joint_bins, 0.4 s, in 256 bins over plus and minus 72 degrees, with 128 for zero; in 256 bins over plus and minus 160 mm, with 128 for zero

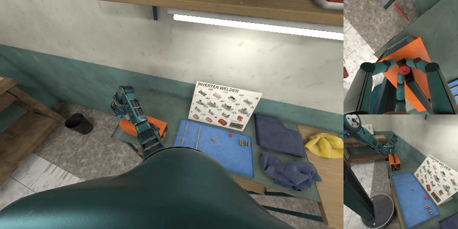R joints -40 37 77 36 -94 122, 432 382 147, 1 0 -100, 30 -95 0, 31, tips 0 -23 152, 21 12 153, -22 12 153. Torso joints 743. Base. Camera 99 14 804, 53 10 -84, 19 -98 0

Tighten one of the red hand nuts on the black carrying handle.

124 121 141 105 147 172 25 128 133 126 121 124 125 135 124 124 128 128 128 128
